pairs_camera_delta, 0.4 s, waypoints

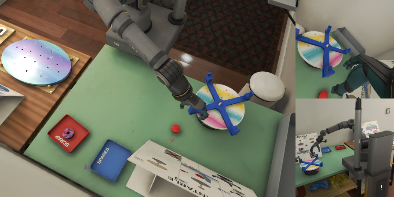R 158 45 780, -3 47 88, 89 41 -19, 61, tips 13 3 105, 17 76 106, 3 76 106. Base. Camera 851, 3 -47 -88

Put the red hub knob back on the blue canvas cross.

position x=-41 y=+53 z=+60 rotation rx=-0.4 ry=-0.8 rz=-1.0 grip=+1 thumb thumb_x=+0 thumb_y=-1 thumb_z=-1 index index_x=+0 index_y=+0 index_z=+0 middle middle_x=+0 middle_y=+0 middle_z=+0 | base forward=+0 left=+0 turn_left=+0.0
